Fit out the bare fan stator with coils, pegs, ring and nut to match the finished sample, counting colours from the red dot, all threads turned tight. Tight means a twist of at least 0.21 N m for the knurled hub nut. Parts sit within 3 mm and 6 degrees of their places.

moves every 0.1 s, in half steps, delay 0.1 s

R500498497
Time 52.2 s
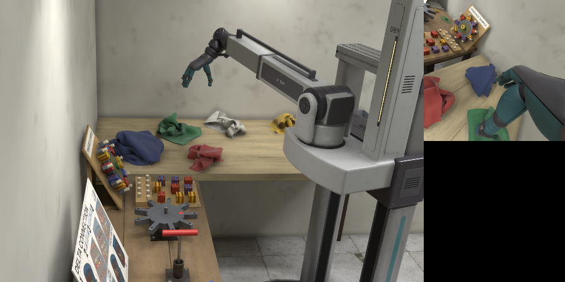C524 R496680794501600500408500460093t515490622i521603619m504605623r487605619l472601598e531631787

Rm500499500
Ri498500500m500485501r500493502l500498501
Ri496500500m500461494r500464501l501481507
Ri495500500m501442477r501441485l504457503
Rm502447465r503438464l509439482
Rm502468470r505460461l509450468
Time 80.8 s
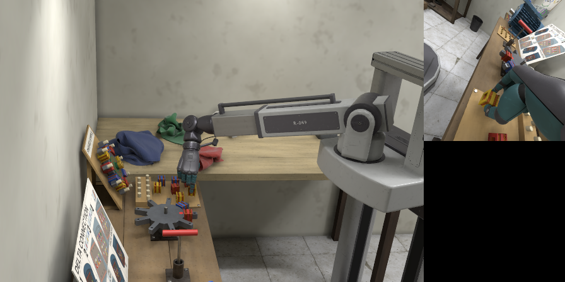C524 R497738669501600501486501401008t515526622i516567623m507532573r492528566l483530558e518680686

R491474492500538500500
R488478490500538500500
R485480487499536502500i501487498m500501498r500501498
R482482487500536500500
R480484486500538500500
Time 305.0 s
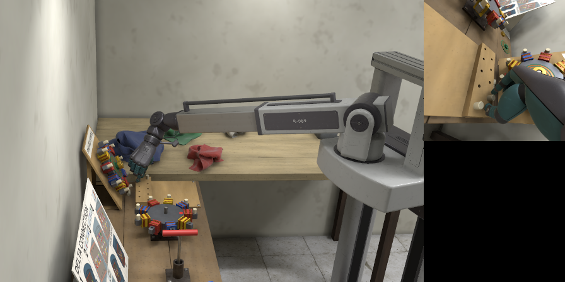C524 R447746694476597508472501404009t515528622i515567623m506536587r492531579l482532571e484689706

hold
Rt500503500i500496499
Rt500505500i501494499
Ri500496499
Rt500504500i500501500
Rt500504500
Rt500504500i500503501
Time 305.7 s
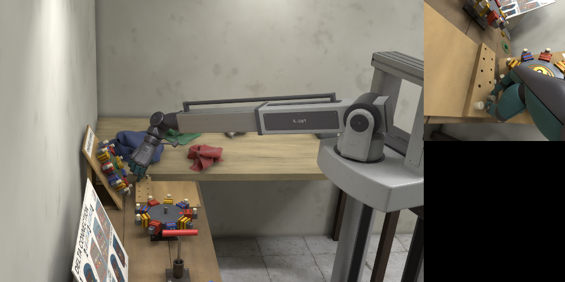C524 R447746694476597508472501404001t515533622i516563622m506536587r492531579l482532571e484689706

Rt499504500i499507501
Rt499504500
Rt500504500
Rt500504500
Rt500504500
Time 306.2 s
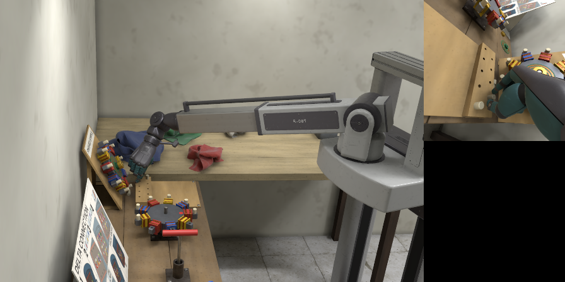C524 R447746694476597508472501404000t515538622i515570623m506536587r492531579l482532571e484689706

Rt500504500
Rt500501499i500495499r500500499
Rt501504498i501492499m500499497r500499497l501500498
Rm500498496r500499496l501499497
Rm500498496r500499496l501499496
Rt501508497i501492499m500498496r500499496l501499496
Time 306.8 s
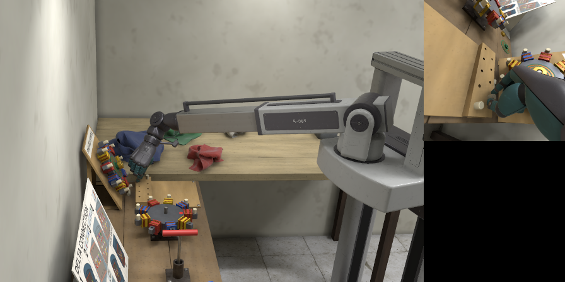C524 R447746694476597508472501404000t515540622i515565622m506536585r492531576l482532568e484689706

Rt501514494i502487497m501498496r500499496l502499496
Ri502487497m501498496r500499496l502500496
Rt501515494i502486497m501498496r500499496l502500496
Rm500499496r500499496l501500496
Rm500499496r500499496l500500497
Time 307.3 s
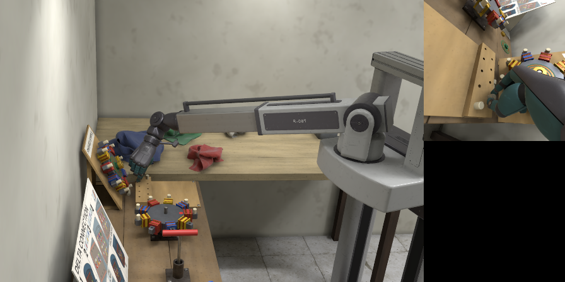C524 R447746694476597508472501404000t516541621i516563622m507534581r492529571l484531562e484689706

R498494499i502488497m500499496r500499496l500500497
R498486499m500499496r500499496
R500478497m500499496r500500496l500500498
R501474498
R500470500m500499496r500500497
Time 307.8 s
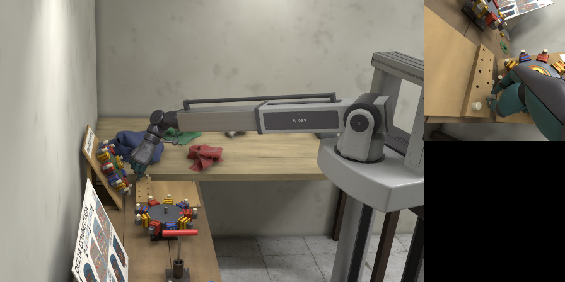C524 R447743694476597508472501404000t516541622i516563622m507534577r492528566l483531557e484686706

R498466499m500499496r500501497
R499462492500496500500
R504462480500488500500i502487497m500499496
R508466460500480500500
R513470438498470499500
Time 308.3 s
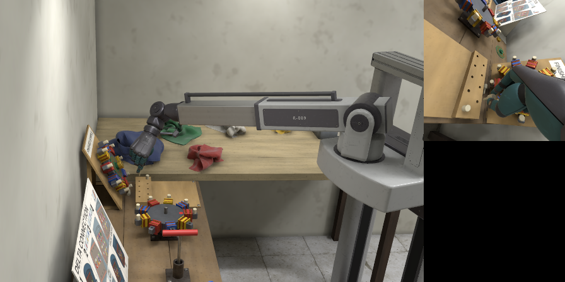C524 R447734692475597507477501403000t515541622i516563622m507532572r492529564l483531557e483677703

R518474423498466499500
R517478418500464500500
R517480418500462500500
R517482418498462499500
R517486418498464499500
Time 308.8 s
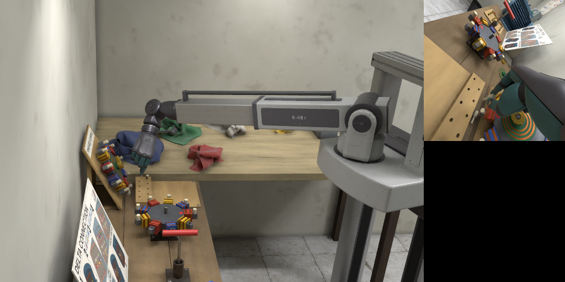C524 R452727672474597499509501400000t515541622i516563622m507532571r492529564l483531557e480672688

R518486416498464499500
R518486416500464500500
R517488418500464500500
R517490418498464499500
R517490418498462499500
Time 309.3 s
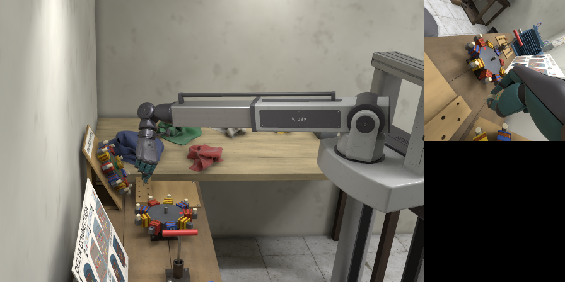C524 R456724650476597490541501409000t515541622i516563622m507532571r492529564l483531557e477669670

R516490416498462499500
R516492416501464498500
R518494416501464498500
R518496416498464499500
R517498418498464499500
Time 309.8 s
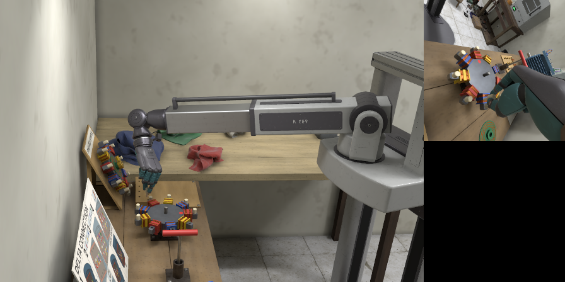C524 R461722628481597483569501427000t515541622i516563622m507532571r492529564l483531557e473667648

R516500416498464499500
R516502416500464500500
R517508418500464500500
R516514425498466499500
R512522437498470499500
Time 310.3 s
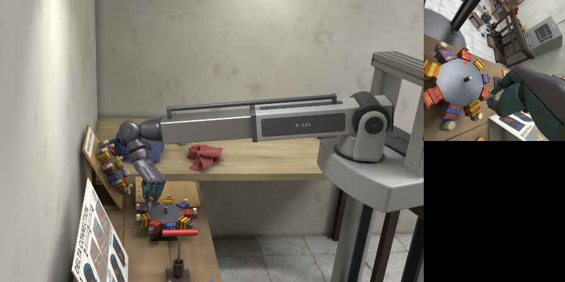C524 R466722606488597478589500454000t515541622i516563622m507532571r492529564l483531557e470669625

R509526455500478500500
R504526477500486500500
R501518493
R500510497500498500500
hold
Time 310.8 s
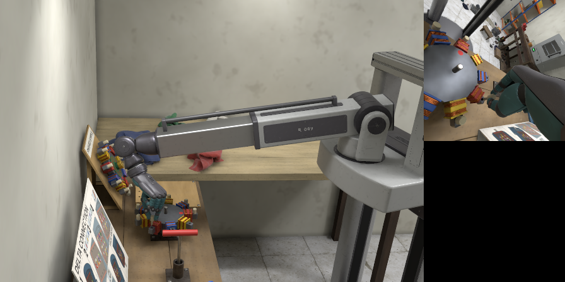C524 R468728598492597476594500467000t515541622i516563622m507532570r492529564l483531557e469674617

hold
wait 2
R499500502
R497500503
hold
hold
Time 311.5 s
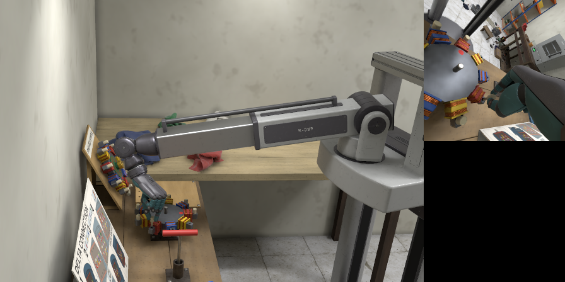C524 R468728598492597476594500467000t515541622i516563622m507532570r492529564l483531557e468674617

R500500500
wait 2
R501502498
R503504497
R503506497
Rt502514494
R498504499
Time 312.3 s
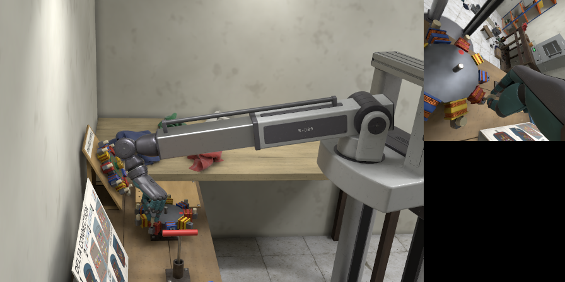C524 R468729598492597476594500467000t515541622i516563622m507532570r492529564l483531557e469674617

R498504499
R500504500
R500504500
hold
hold
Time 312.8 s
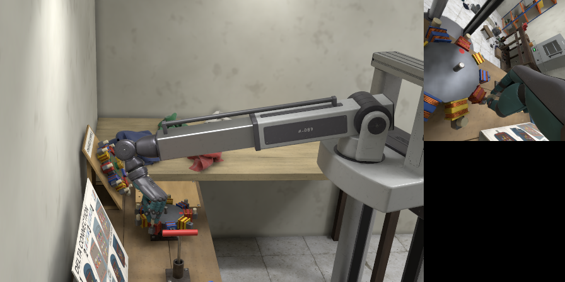C524 R468730597492597476594500467000t516541622i516563622m507532570r492529564l483531557e469675617

hold
R498506499
R497514500
R497518500
R497516500
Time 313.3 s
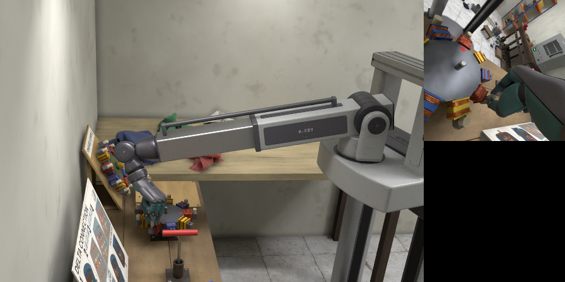C524 R468732597492597476594500467000t516540622i516563622m507532570r492529564l483531557e469677617

hold
hold
hold
R500502500t501507497i501494498r500500499
Rt500501500i500501500r500500501
Rt500499500r499500500
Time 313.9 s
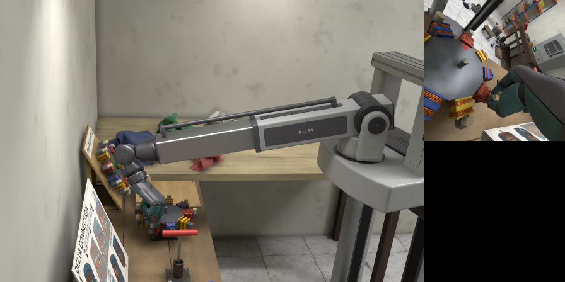C524 R468734597492597476594500467000t516540622i516563622m507532570r493529564l483531557e468678617

R500500500r500500499
Rt500499499i500501500r500500499
hold
Rt500495500i499505501m500500501r500500501l500500501
Rt500488500i499507501m500500506r499501505l500499505
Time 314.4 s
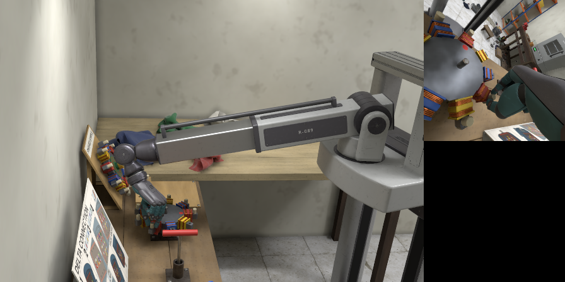C524 R468734597492597476594500467000t516537621i516566623m507532570r493529564l483531557e468678617

Rt499487500i499508500m500502511r499501506l500501508
Rm500502508l500501506
Ri500501500r500500506l500502508
Ri500498500m500501503r500500505
R499498502t500502501i500494500m500503507r499502506l500501507
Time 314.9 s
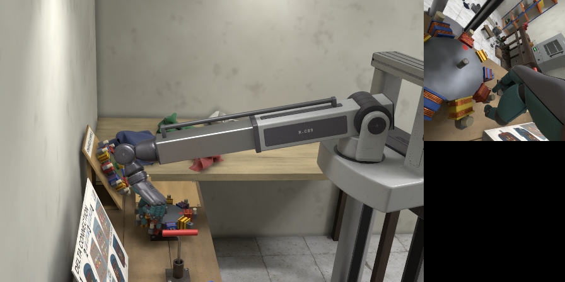C524 R468734597492597476594500467013t515525621i515572623m507534580r492530574l482531567e468678617

R499486502t500502500i500494499l500501504
R498470506500502500500t501507499i501490499m500501503r500501500l500500501
R495464530500512500500t500501500i500499500m500501502r500500501l500501501
R492470562500524500500t500502500i500499500r500499500
R489482585498532499500t499498501i499503501r500500501
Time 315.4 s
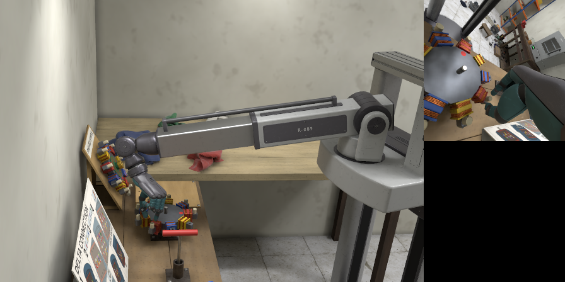C524 R467727604489597477591500459008t515528622i515565623m507536586r491531578l481532570e469673624

R487490596498536499500t500500501
R484496602500536500500
R484498602502536501500
R486500601503536500500
R486502601501538498500t500500499
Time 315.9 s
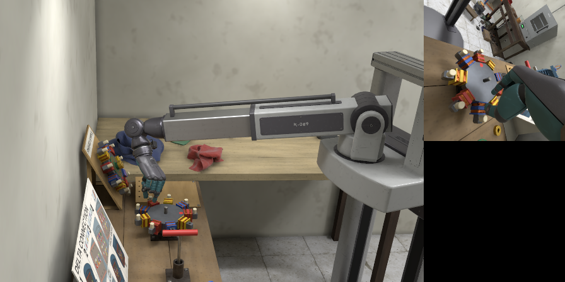C524 R463726630483597481573500432008t515528623i515567623m507537587r492531579l481533571e473672652

R486504601500536500500
R486506601500536500500
R487508599502536501500
R486508598502536501500
R486510598502536501500
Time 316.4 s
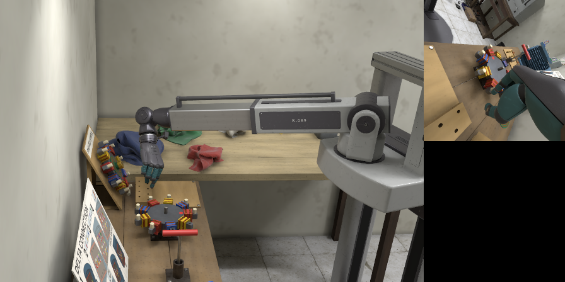C524 R460728657478597488547500412009t515528622i515567623m507537587r492531579l481533571e478673678

R486512598500538500500
R484514599500538500500
R484514599502536501500
R486518598503536500500
R487522593501536498500
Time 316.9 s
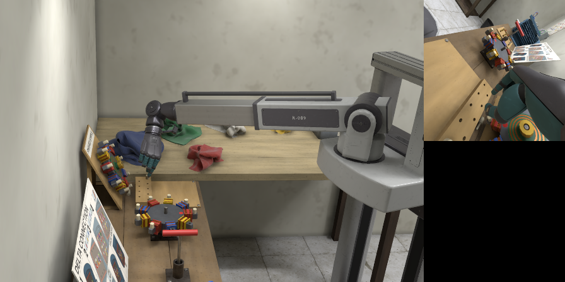C524 R456732683475597496515500401009t515528622i515567623m507537587r492531579l481533571e482677701

R486526585500534500500
R489530572502530501500
R493532552502522501500
R497530529502516501500
R497518510502510501500
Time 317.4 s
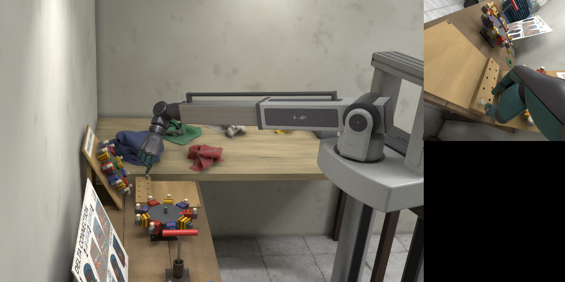C524 R454739700475597502491500400009t515528622i515567623m507537587r492531579l481533571e486684715

R499506502
hold
hold
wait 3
R498500496
hold
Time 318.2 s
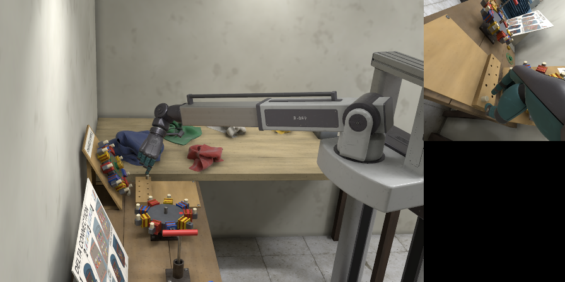C524 R454740701475597503489500401009t515528622i515567623m507537587r492531579l481533571e486684714

hold
hold
R498506499
R500514500501500498500
R500520500
R500522497
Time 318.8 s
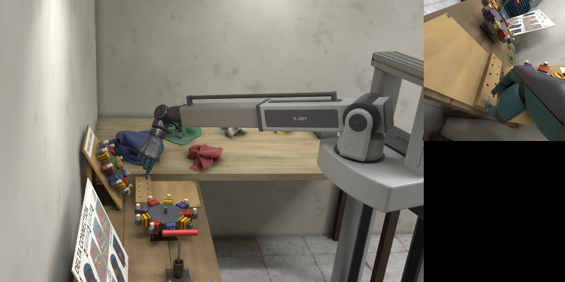C524 R454743701475597503489500401009t515528622i515567623m507537587r492531579l481533571e486686714

R500520497
R498514499
R498506499
hold
hold
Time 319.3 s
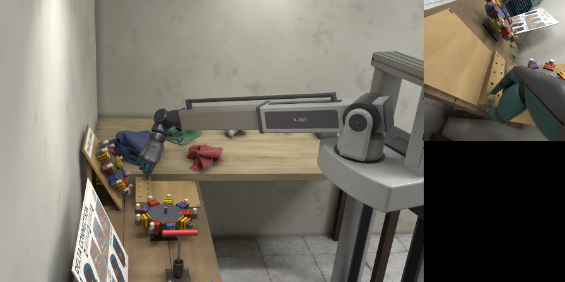C524 R454746700475597503489501401009t515528622i515567623m507537587r492531579l481533571e486689714

Rt500503500i501496499
Rt500504500i501494499
Ri501497499
Rt500504500i500501500
hold
Rt500503500i499503501
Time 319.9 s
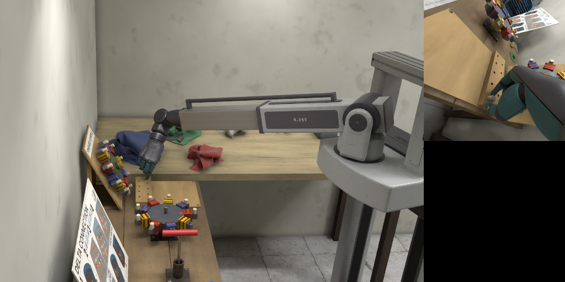C524 R454746700475597503489501401002t515533622i516564622m507537587r492531579l481533571e486689714

Rt499503501
Rt500503500
Rt500504500i501497500
Rt500505500i501495500
hold
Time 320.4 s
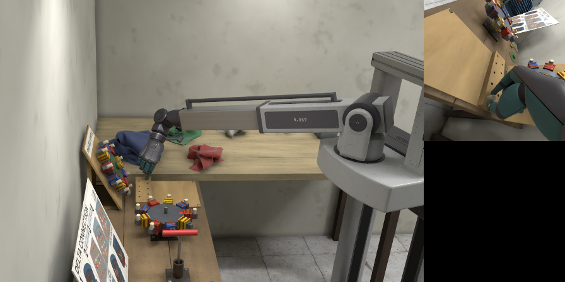C524 R454746700475597503489501401000t515538622i516564622m507537587r492531579l481533571e486689714

Rt500499500i500499500
Rt501505497i501494499m500499499r500500498l501500499
Rt501511495i501489498m500498496r500499496l501499497
Rt502515493i502485496l502499496
Rm500498496r500499496l502499496
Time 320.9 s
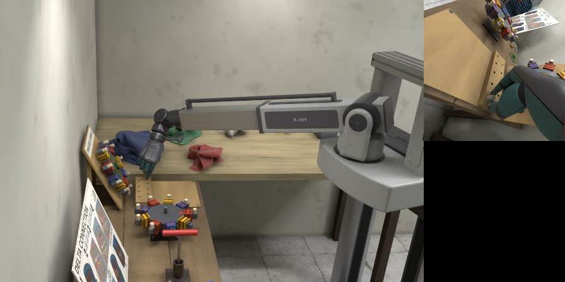C524 R454746700475597503489501401000t515538621i516561622m507535584r492531576l482532568e486689714

Rt502516494i502486496m500498496r500499496l502500496
Rm500498496r500499496l501499496
Rm500498496r500499496l501499496
Rm500499496r500499496l501499496
R498494499m500499496r500499496l501500496
R498486499m500499496r500499496
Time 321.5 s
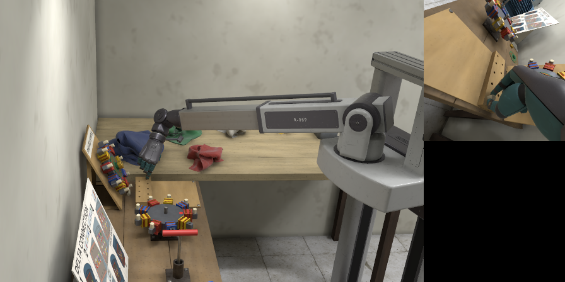C524 R454746700475597503489501401000t515539622i516561622m507534579r492529570l484530560e486689714

R500480497m500499496r500499496l500500498
R501474498m500499496r500500496l500500498
R500468500m500499496r500500496
R498464499m500499496
R502464488500504500500
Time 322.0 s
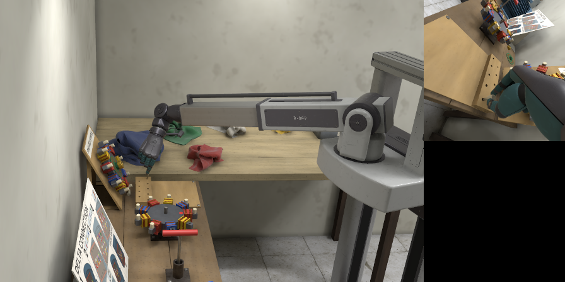C524 R454738701475597503489501401000t515539622i516561622m507532573r492528565l483531557e486682714

R507466470500510500500m500500497r500500497
R517470443500518500500
R524470418500524500500
R529472404500530500500
R530474400500532500500
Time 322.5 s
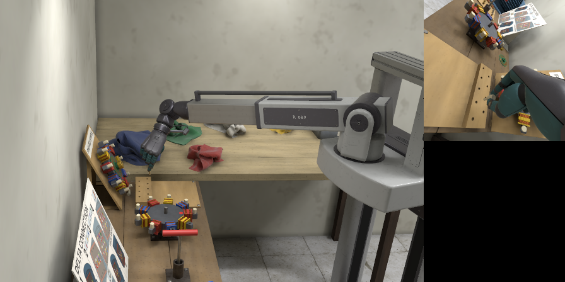C524 R459730685476597508472501404000t515539622i516561622m507532571r492528564l483531556e496675697

R530476397500532500500
R530476397499530502500
R530478400499530502500
R530480400500532500500
R530482400500532500500
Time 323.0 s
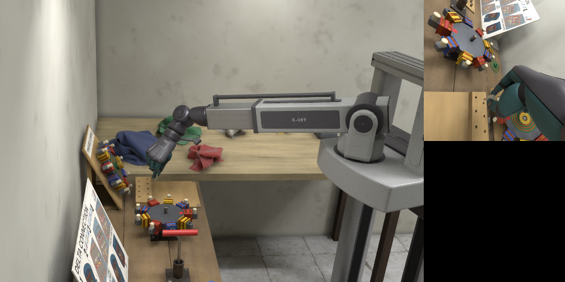C524 R467724659479597515446501416000t515539622i516561622m507532571r492528564l483531556e512669669

R528482398499530502500
R528484398499530502500
R530486400500530500500
R531488398500532500500
R530488397500532500500
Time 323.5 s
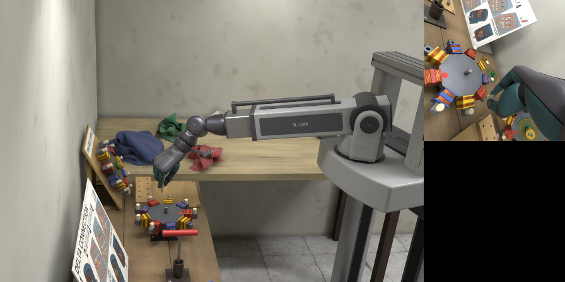C524 R475720633484597521424501435000t515539622i516561622m507532571r492528564l483531556e525665640

R530492397497530500500
R528496398497530500500
R530502400498532499500
R530510400500532500500
R526520410500530500500
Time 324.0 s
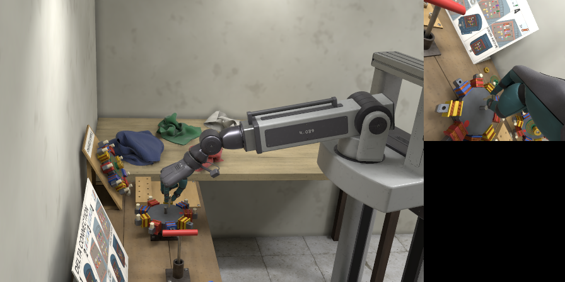C524 R483720607490596525409501459000t515539622i516561622m507532571r492528564l483531556e535664612

R519532427499526502500
R512538452498520499500
R505536475498514499500
R501526493
R498512499500502500500
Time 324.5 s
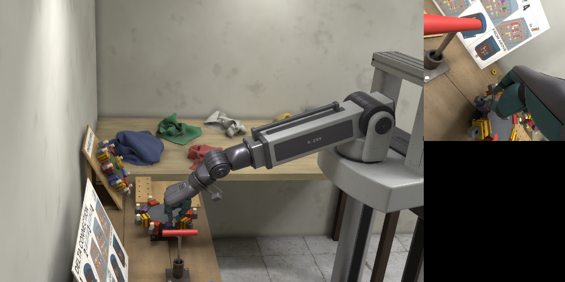C524 R486728595494596526403501474000t515539622i516561622m507532571r492528564l483531556e538671600

hold
hold
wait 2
R499502502
hold
R499502502
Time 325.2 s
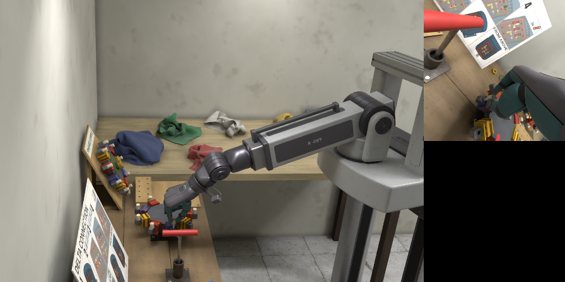C524 R486728596494596526403501474000t515539622i516561622m507532571r492528564l483531556e537671600

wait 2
R496502502
R493504502
R493506502
R496506502
R496504502
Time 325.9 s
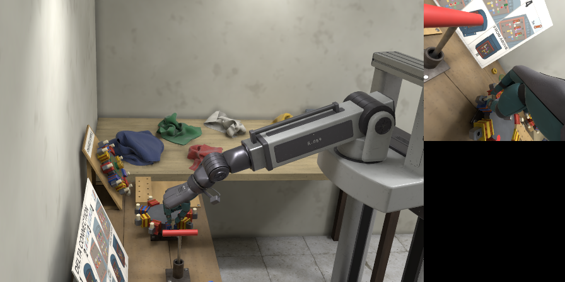C524 R485729596494596526403501474000t515539622i516561622m507532571r492528564l483531556e537672600

R496504502
R497504500
R500504500
hold
hold
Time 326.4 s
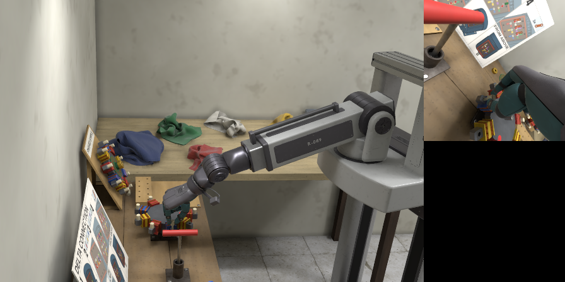C524 R485730596494596526403501474000t515539622i516561622m507532571r492528564l483531556e537673600

hold
R497508500
R499516502
R499518502
R499516502
hold
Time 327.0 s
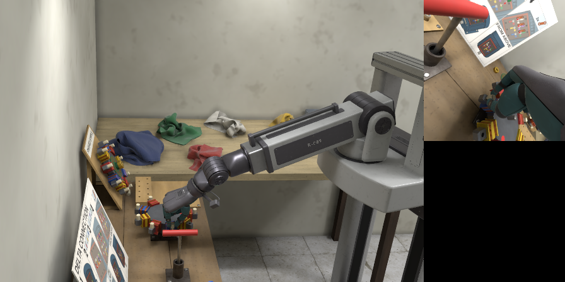C524 R485733596494596526403501474000t515539622i516561622m507532571r492528564l483531556e536675600

hold
hold
R498502499t500507497i501492498r500500499
Rt500501500i500499500r500500501l500500501
Rt500499500i500501500r499500500l500500499
R499500502r500500499l501500500
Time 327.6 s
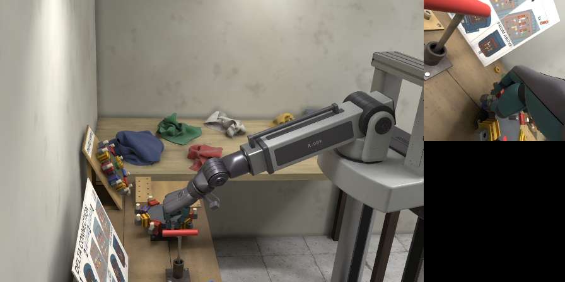C524 R485734596494596526403501474000t515538622i516563622m507532571r492528565l483531557e536676600

Rt500499500i500501500r500500499l501500500
Rl500500501
Rt500495499i499505500m500500501r500500501
Rt500489500i499509501m500501508r499501506l500500502
Rt500488500m500501506l500500507
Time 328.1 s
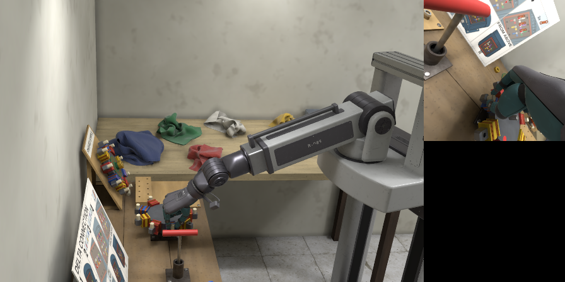C524 R485734596494596526403501474000t515535622i515566622m507532571r492528565l483530556e536676600

Rm500503511r499503507l500500509
Ri500501500r500502508l499501510
Ri500498500m500502507r500501503l499502508
Rt500501500i500496500m500501504r500501503
R497486500t500498500i500501500m500501503r500501502
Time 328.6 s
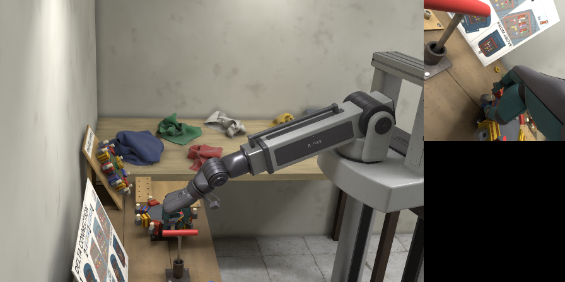C524 R485734596494596526403501474014t515525622i515572623m507535584r492531575l482531568e536676600

R497468500498502499500t500494500i500505500l500501502
R494458510495510496500t500491500i500509500
R489454525492520491500t500489500i500511500
R481460541489528488500t500488500i500512499
R475468555488532487500t500488500i500512499
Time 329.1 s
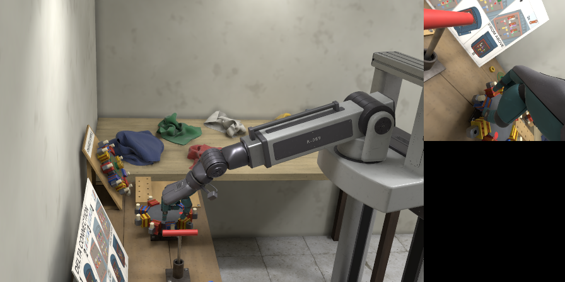C524 R484724599500598522401504484028t515515622i515580623m507536586r492532578l482532570e533666603

R473478563488532487500t500488500i500511498
R472486568489532488500t500488500i500511498
R470492569488532490500t500488500i500510498
R470496569485532490500t501488500i501510497
R472498568485532490500i501508498
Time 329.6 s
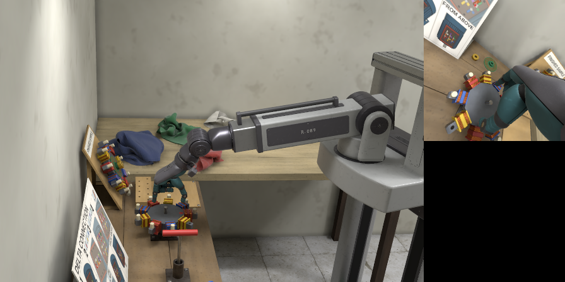C524 R478720616515599508402514512054t514497622i515597620m507536586r492532578l482532570e521661617

R472500568485532493500t500495500
R472502570485532493500
R472504570485532493500
R473506569484534494500
R473508569484534494500
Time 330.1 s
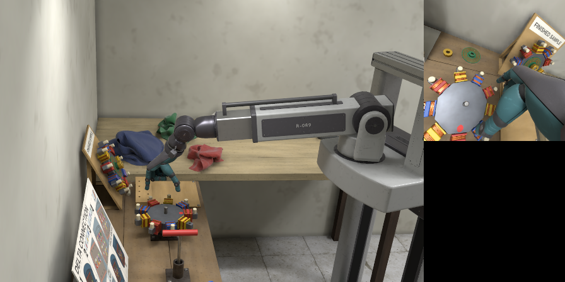C524 R471720633521597487410525537064t515490622i516603619m507536586r492532578l482532570e510661634

R473508569483532496500
R472510568484532497500
R472512568484532497500
R472512568483532499500
R473512566483532501500
